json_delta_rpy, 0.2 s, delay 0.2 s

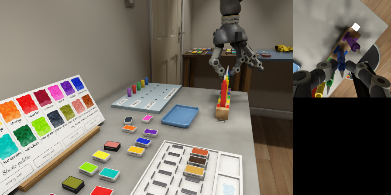R 397 120 122, -2 -5 -100, -32 -95 5, 13, tips 0 -20 175, 30 119 162, 0 15 178, -30 117 164. Base. Camera -135 738 302, 84 -42 -34, -46 -89 -4

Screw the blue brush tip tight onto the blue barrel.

{"arm": {"position": {"x": -0.2, "y": 0.3, "z": 0.6}, "rotation": {"roll": 0.0, "pitch": 0.0, "yaw": -23.1}, "grip": 0.00, "index": {"index_x": 0.0, "index_y": -4.7, "index_z": 2.5}, "ring": {"ring_x": 0.0, "ring_y": -4.5, "ring_z": 2.8}}}
